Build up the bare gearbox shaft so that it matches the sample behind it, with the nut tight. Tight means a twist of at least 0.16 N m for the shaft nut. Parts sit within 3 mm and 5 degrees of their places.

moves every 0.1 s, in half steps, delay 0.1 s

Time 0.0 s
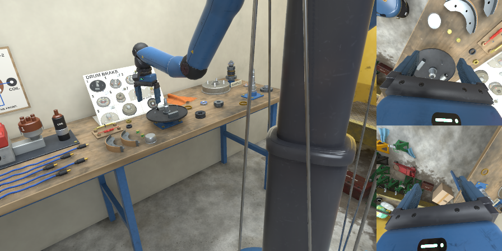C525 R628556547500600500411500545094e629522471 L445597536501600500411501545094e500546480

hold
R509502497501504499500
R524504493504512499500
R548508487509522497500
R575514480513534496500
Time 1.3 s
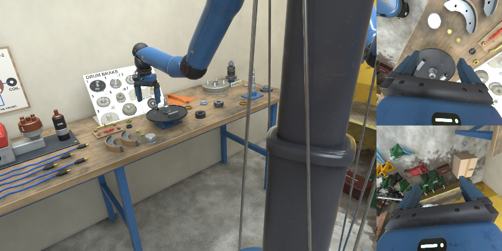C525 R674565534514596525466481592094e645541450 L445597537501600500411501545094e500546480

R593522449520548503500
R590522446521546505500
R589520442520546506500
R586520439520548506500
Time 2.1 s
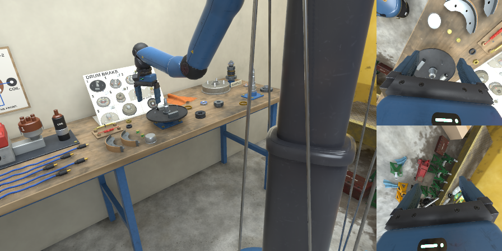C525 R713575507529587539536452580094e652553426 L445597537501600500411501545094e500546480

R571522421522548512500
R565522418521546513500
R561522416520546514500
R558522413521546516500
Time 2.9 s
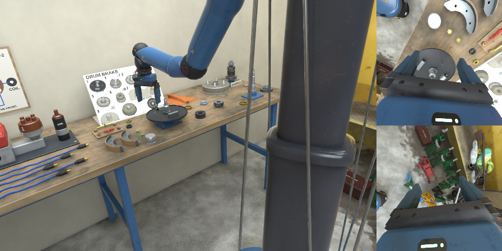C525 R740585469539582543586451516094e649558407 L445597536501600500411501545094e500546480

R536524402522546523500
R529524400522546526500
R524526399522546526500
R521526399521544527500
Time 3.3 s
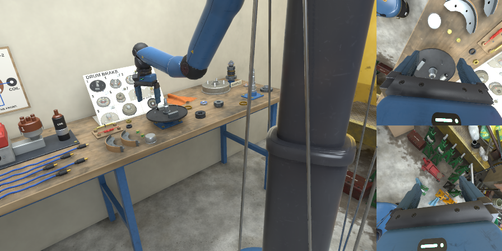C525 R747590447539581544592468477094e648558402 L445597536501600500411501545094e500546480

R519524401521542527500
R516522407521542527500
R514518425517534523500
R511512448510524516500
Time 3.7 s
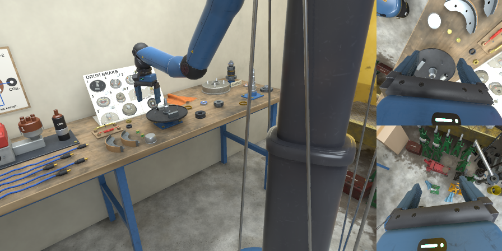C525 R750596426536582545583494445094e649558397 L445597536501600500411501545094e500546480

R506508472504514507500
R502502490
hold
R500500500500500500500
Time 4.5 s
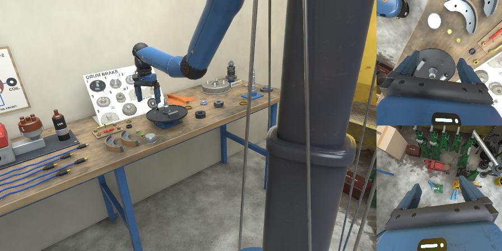C525 R751597421536582545578500438094e651558396 L445597536501600500411501545094e500546480

B508502514
B512503521
B516504528
B520505535
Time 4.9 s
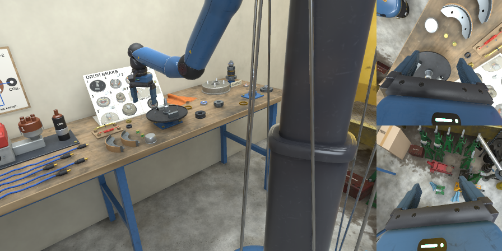C525 R751597433534582547581500442094e652558402 L439596533501600500409501541094e498546480

B524505541
B527506546
B529507552
B531508557
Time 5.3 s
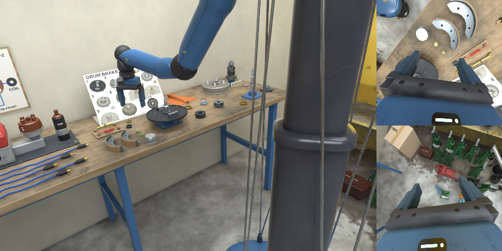C525 R748597468527582551588500453094e654558422 L425597526501600500404501528094e491546481

B534509561
B537510564
B538510567
B539511569
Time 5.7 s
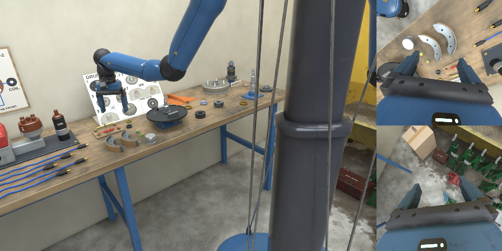C525 R735597516517582555596500471094e651558452 L407597511501600500400501509094e481546479

L500500500 B540511571
B541511572
B540511572
B540511572
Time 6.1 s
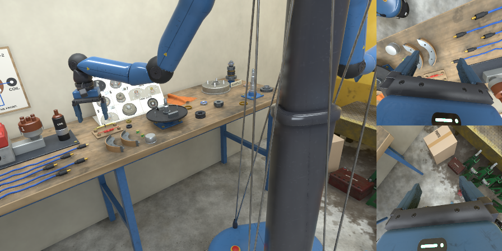C525 R710597567504582557600500493094e642558486 L391597490501600500401501487094e470546475

B540511571
B539510569
R499498499 B537510565
B535509562
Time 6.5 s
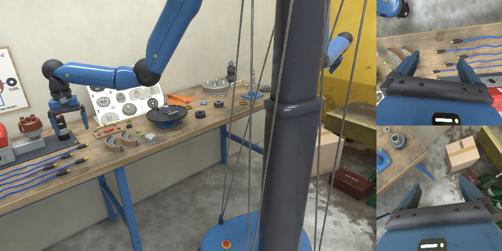C525 R674597610492582557599500514094e625558516 L379597467501600500406501466094e460546469

B533509558
B530508554
B527507548
B524505543
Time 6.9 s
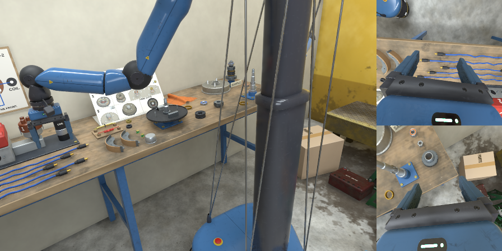C525 R639597638482582555595500531094e606558539 L374597446501600500413501450094e452546462

B521505537
B517504531
B514503524
B510502517
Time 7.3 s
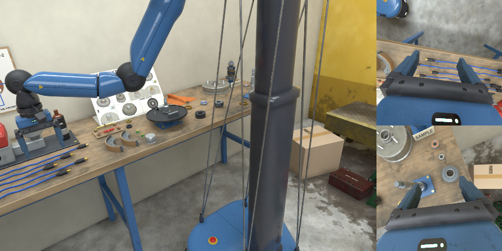C525 R615597653476582552591500541094e592558551 L372597433501600500419501441094e448546457

B506501510
hold
hold
R507508504
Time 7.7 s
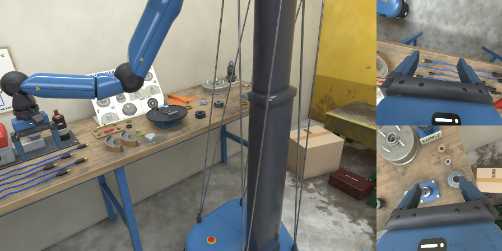C525 R609597656475582552590500544094e588558555 L372597430501600500421501439094e447546455

R511520511
R515536521500502500500
R522550531
R529560539500502500500
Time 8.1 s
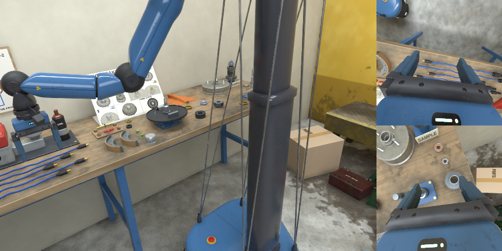C525 R612603659475582552590500543094e590557557 L372597430501600501420501439094e447546455

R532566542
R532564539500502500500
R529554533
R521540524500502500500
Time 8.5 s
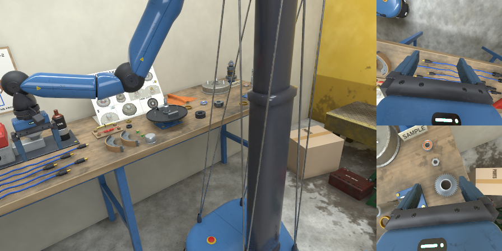C525 R619617668475582552591501542094e595554567 L372597430501600500420501439094e447546456

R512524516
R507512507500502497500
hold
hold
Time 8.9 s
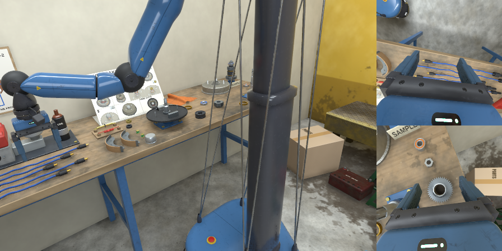C525 R622622671477582552591500541094e599550573 L372597430501600500420501439094e447546456

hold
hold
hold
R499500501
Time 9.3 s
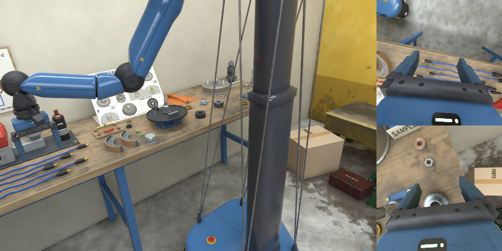C525 R622622671477582552591500541094e599550573 L372597430501600500420501439094e447546455

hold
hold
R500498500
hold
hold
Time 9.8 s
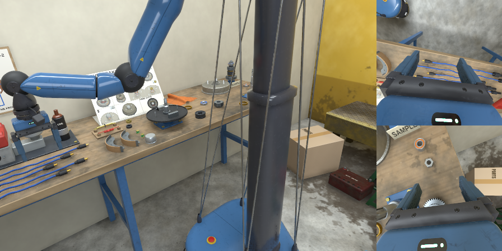C525 R621622671477582552591500541094e599550573 L372597430501600500420501439094e447546456

R500500494499504501500
R500500489499508501500
R500500483499514499500
R502500476499522499500
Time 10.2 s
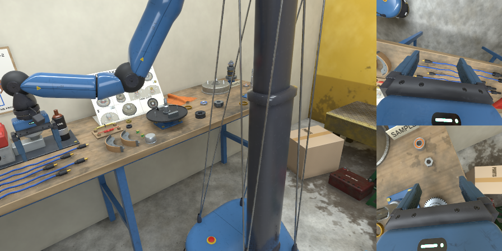C525 R621622670478582552592500538094e598551572 L372597430501600500420501439094e447546456

R502500470499526499500
R502498470499526499500
R502500470500528500500
R502500468500528500500
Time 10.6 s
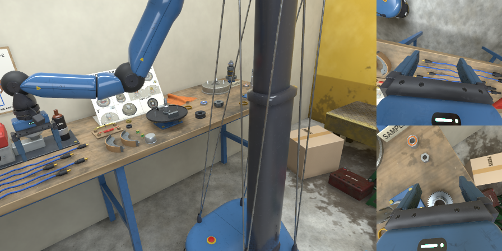C525 R622622664489583554598500521094e593555563 L372597430501600500420501439094e447546456

R502500468500528500500
R503500469501528501500
R505500470503526500500
R503500475503524500500
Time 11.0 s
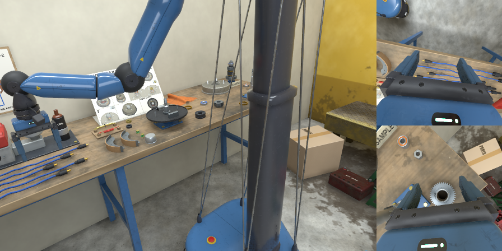C525 R622622657500583556600500499094e587558554 L372597430501600500420501439094e447546456

R500500480503518500500
R500500486501510499500
R500500494500504500500
hold
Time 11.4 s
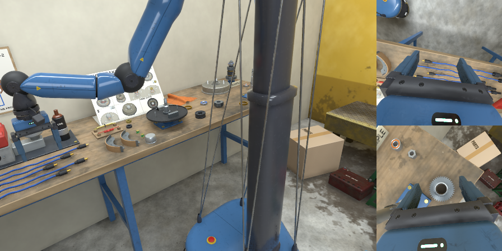C525 R623622652508582557599500485094e584559548 L372597430501600500420501439094e447546456

hold
hold
R501514499
R501532499
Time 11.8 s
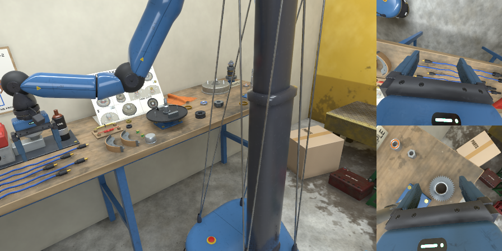C525 R623622652508582557599500485094e584559548 L372597430501600500420501439094e447546456

R500548500
R501556501
R501548501
R500530500
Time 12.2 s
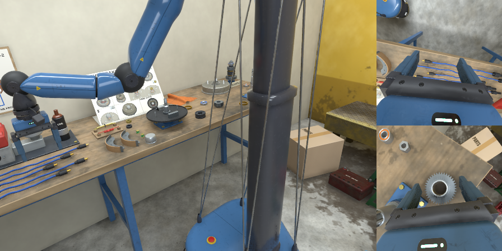C525 R623633652508582557599501485094e585559550 L372597430501600500420501439094e447546455

R499514499
hold
hold
R500500500500500500460
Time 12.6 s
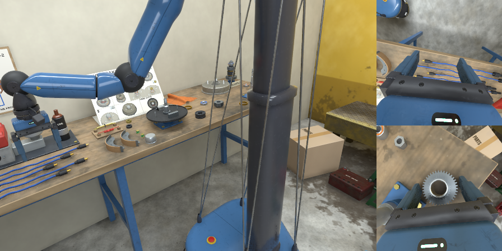C525 R623636652508582557599500485094e586559551 L372597430501600500420501439094e447546456

R500500500500500500460
R500500500500500500460
hold
R500500500500500500460
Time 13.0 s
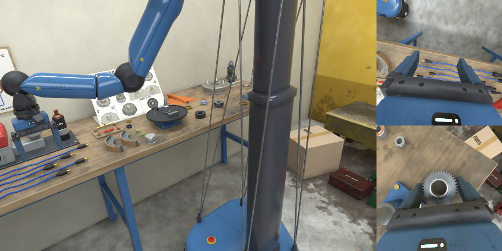C525 R623636652508582557599500485084e586559551 L372597430501600500420501439094e447546456

R500500500500500500490
R500500500500500500490
R500500500500500500490
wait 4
R500484500
R500466500
R503434503
